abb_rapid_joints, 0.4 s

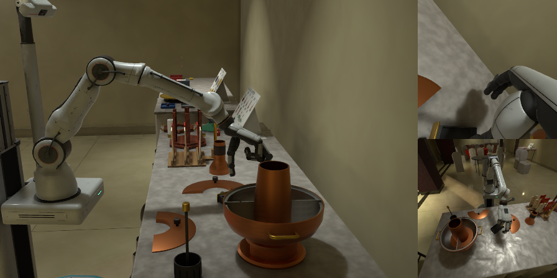R joints -8 29 86 -24 32 -6, 789 74 133, 5 -22 -97, 97 22 0, 99, tips 21 6 177, 34 126 178, 9 127 178, -14 58 92, -30 56 82. Torso joints 410. Base. Camera 724 -1454 688, -5 96 -27, 100 5 -1
MoveAbsJ [-7.8,29.0,86.0,-24.1,31.7,-6.0], vmax, fine, tool0;
g_MoveTo 99.5;
Set_thumb [21.5,5.7,176.9];
Set_index [33.6,125.9,178.4];
Set_middle [8.5,127.1,178.0];
Set_ring [-13.9,57.8,91.9];
Set_little [-30.2,56.0,82.3];
Set_torso [410.4];
Set_base [0.0,0.0,0.0];

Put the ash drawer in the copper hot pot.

MoveAbsJ [-9.6,28.6,86.9,-37.7,37.4,20.4], vmax, fine, tool0;
g_MoveTo 99.8;
Set_thumb [21.6,5.4,176.9];
Set_index [33.4,126.2,178.4];
Set_middle [8.5,127.5,177.9];
Set_ring [-13.9,56.8,93.4];
Set_little [-30.5,55.6,84.6];
